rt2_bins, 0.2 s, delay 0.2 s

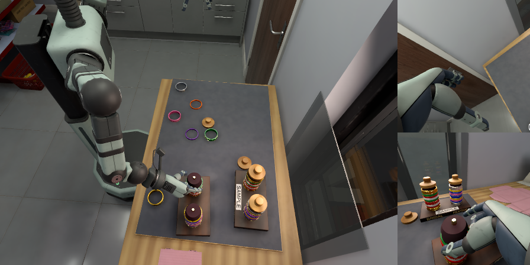R 387 -554 126, 64 37 -67, 51 -86 1, 48, tips 14 -2 105, 12 81 106, 5 37 55, -8 35 49. L 499 7 432, 0 0 -100, -100 0 0, 81, tips 13 10 103, 18 -89 104, 3 -89 105, -11 -90 102. Base. Camera 351 -865 893, 10 55 -83, 99 -17 1

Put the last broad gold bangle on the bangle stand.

0 113 106 151 128 128 110 72 128 128 128 128 128 128 128 128 128 128 128 129 128 128 128 128 128 128 0 128 128 128 128 128 128 128 128 128 128 128 128 128 128 128
